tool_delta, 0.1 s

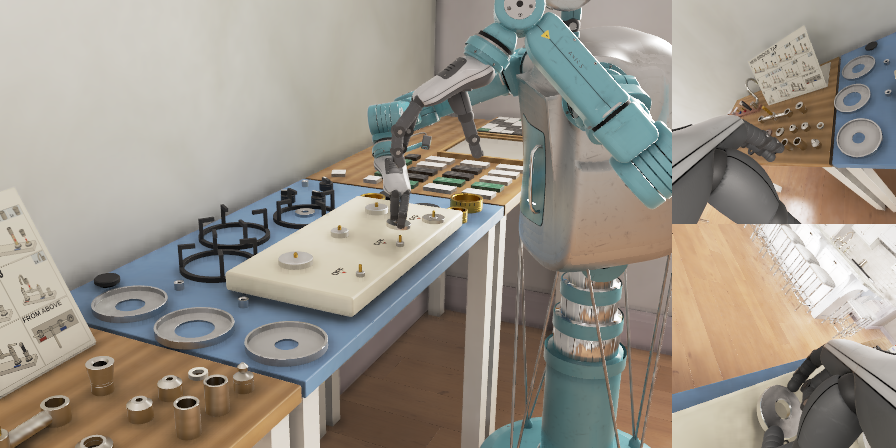R 117 542 1554, 0 100 0, 4 0 -100, 27, tips 16 18 107, 16 76 108, 6 45 63. L 140 286 1129, 0 100 0, 97 0 24, 96, tips 15 12 123, 21 -106 124, 4 -106 125. Base. Camera 628, -1 33 95, 100 2 0

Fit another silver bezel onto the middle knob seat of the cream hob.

R502512505500500500485t500503499i500495499m500500500 L500500500500500500500 B500500500
